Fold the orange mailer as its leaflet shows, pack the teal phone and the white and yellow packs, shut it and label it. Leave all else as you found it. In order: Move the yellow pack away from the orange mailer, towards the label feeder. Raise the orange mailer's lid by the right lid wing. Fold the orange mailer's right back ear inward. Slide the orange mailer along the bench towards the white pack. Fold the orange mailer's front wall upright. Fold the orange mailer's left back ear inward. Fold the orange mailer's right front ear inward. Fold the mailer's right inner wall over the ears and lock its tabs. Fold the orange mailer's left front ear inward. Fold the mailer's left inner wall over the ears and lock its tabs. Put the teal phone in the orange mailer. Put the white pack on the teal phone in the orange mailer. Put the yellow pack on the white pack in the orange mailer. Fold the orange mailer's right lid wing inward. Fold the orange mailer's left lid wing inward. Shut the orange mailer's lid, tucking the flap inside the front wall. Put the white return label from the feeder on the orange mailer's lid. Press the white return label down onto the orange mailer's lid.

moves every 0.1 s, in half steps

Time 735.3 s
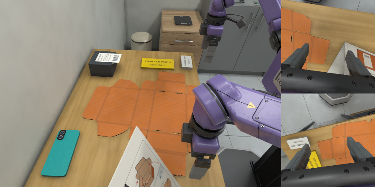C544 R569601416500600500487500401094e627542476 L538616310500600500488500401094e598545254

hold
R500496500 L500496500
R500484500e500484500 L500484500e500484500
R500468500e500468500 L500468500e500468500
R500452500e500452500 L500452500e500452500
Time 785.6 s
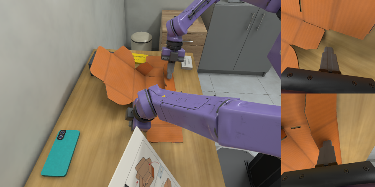C544 R535632416492595469600507496000e600552483 L495636352471589536499537407000e557544278

hold
hold
hold
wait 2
L498502504
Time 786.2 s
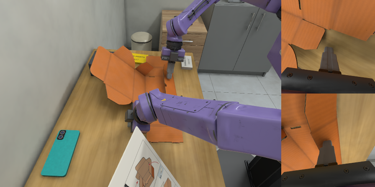C544 R535632416492595469600507496000e600552483 L494637353470588537499539408000e557544278

hold
hold
hold
hold
L498504514508500500500
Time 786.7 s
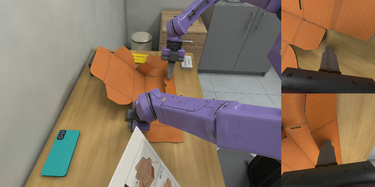C544 R535632416492595469600507496000e600552483 L494637353470588537499539408000e557544278

R500510500 L498506526514500500500
L506500526514500500500
L516488518510500500500
L528476512508500500500
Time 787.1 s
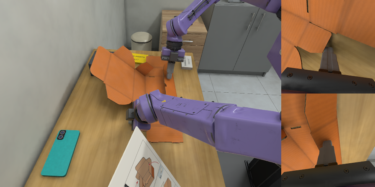C544 R534632416492595469600507496000e600552483 L495637357470585544499546411000e557546278

L538470514506500500500e512478482
L546468524e510468494
L550470536
L546470552496504494500
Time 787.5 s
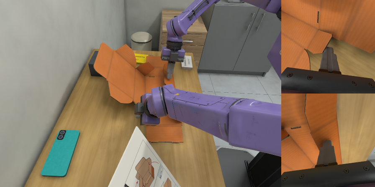C544 R535632416492595470600507495000e600552483 L503631360469583546499548412000e559540276

L538472562490506488500
L526482572486506488500
L514494578486504488500e478496576
L504510576488504492500e478510578
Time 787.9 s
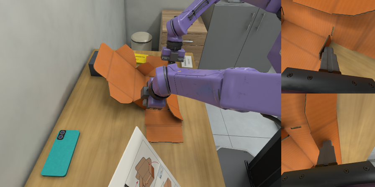C544 R535632416492595469600507496000e600552483 L508627372476588541499542409000e556536286

L494520568490504492500e480522572
L484528556e482532562
L476532546e484540550
L476530530500500500500
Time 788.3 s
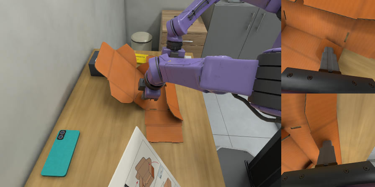C544 R535632416492595469600507496000e600552483 L506631383480591537499537407000e553541298

L480524518
L486514508
L494506502
L500494498
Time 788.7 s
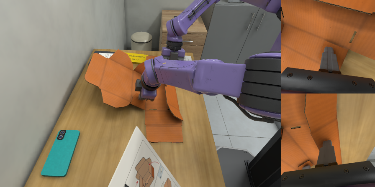C544 R535632416492595469600507496000e600552483 L504634385480591537499537407000e552544301

L506478494
L520448494
L536426498496500498500e516444482
R500508502 L550452504478502488500e510458520
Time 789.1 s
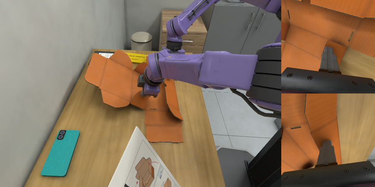C544 R534632416492595469600507496000e600552484 L507626384480591537499537407000e554538298

L556500512458504476500e502488572
L558536532442506468500e501520626
L554548550442506468540
L540550546460506478540
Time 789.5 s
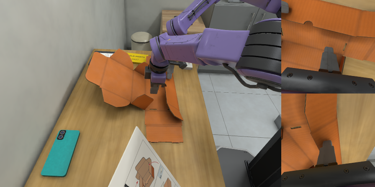C544 R534632416492595469600507496000e600553484 L517629388496600508500508400000e554539316

L522552526480502490540
L506550504494500498540
L500546498500500500540
L498538500500500500527
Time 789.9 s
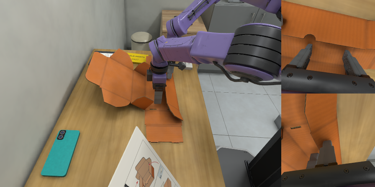C544 R534632416492595469600507496000e600553484 L520637391500600500499500400080e555545325

R500508500 L498530502
R504498502500498498500 L498522502
R512488502 L498518498
R526478502
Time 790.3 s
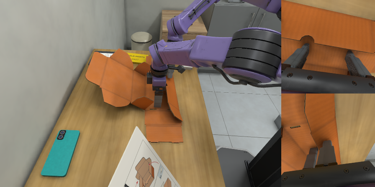C544 R536631416492595469600507497000e600552484 L520640391500600500499500400093e555547326

R542474502
R558480502
R568492506500500498540
R570506524502498496540
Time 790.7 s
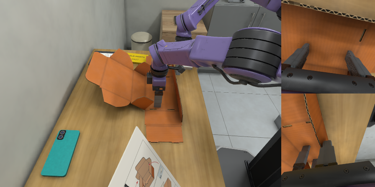C544 R545627416492595469600507496000e607550488 L520640391500600500499500400093e555547326

R570518546504498494540
R566524562506498492540
R564528570506498490540e576524532
R562528572506498492521
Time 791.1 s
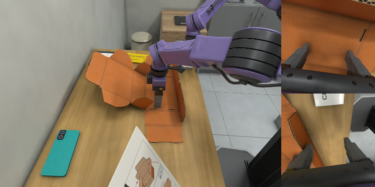C544 R558630426496596472600503498080e620552494 L520640391500600500499500400093e555547326

R558528568504498492500
R540520546
R518510524502498496500
hold
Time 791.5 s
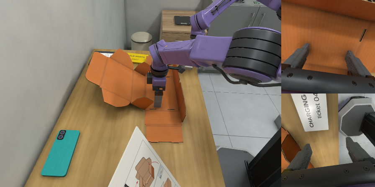C544 R566634435499596473600501499088e630555497 L520640391500600500499500400093e555547326

hold
R496502500
R492502504
R468498518
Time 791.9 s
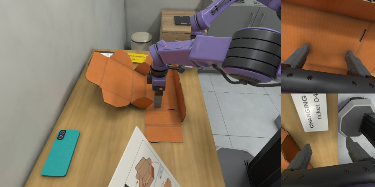C544 R566634435500597474600500499088e630555497 L520640391500600500499500400093e555547326

R442494532
R424492530
R420494516
R422498494
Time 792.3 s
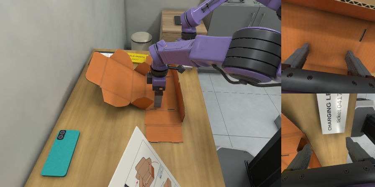C544 R555632439500597474600500499087e623553495 L520640391500600500499500400093e555547326

R426500474
R438500450
R448500430e430498466
R450502420 Le500514504
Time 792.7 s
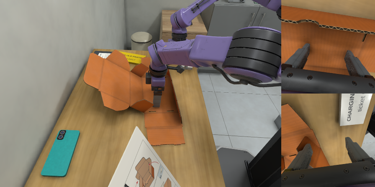C544 R545632435500597476600499497085e611551490 L519640391499600501500501400089e555547325

R452506418496494500465
R500502508500500500500 L492504498500500500500
L494500498500500500497
hold
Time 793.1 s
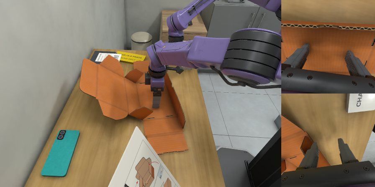C544 R542632432500597476600499496050e608550489 L518640390500600501500501400091e555546325

R510500508
L500500500
hold
L500500500500500500503
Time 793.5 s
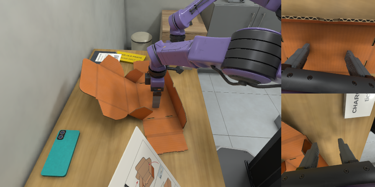C544 R543632432500597476600499496050e609551489 L518640390499600501500501400091e555546325

R504504502500494500500 L500492502
R508506502500490500538 L504486498500498500500
R510508500500486500500 L522486482500492502500
R510508500498486500500 L546494464500484502500
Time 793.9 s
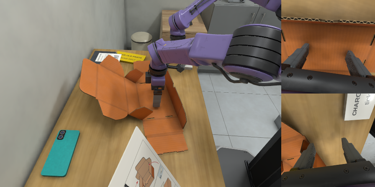C544 R544633433501597475600500501083e609551489 L519638390499600501502501400094e555544324

R512508500498484500500 L562498454498478504500e504444464
R512508502498486500500 L564502454498478504500
R510508502500486500500 L548508470498484502500
R508508502500486500500 L530514486
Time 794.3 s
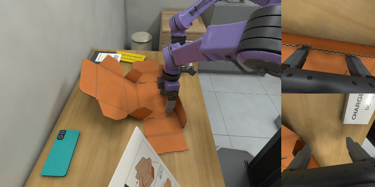C544 R546634433503597475599500511088e610552490 L530638382496600500514501401094e556535318

R496504502 L514520498
R482502504 L506520500
R472500504 L502514500
R466500500 L502514500
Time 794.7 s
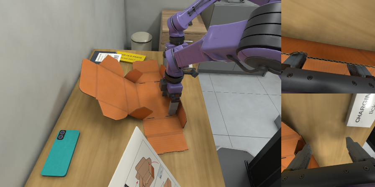C544 R544635434504597475599500515088e608552489 L531640382496600500515500401094e556535319

R458500494e470506482
R452498488e464510478
R450496474e458506472
R452492460500500500500
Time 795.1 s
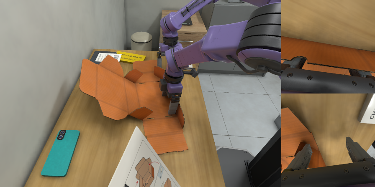C544 R536634432505597475599499515088e602553485 L531640382497600500515500401094e556535319

R462490444
R470488436
R470492432 L500510498
R468498434498500500462 L498506498
